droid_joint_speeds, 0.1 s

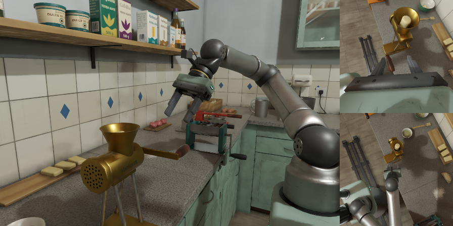R joints 66 65 125 127 -54 62 -4, 398 155 288, 26 56 -79, 95 -27 12, 60. Torso joints 533. Camera 138 725 419, 44 -88 -20, -89 -45 0

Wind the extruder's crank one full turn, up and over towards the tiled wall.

[-0.02, 0.38, -0.27, 0.32, -0.18, 0.10, -0.56, 0.45, 0.006]
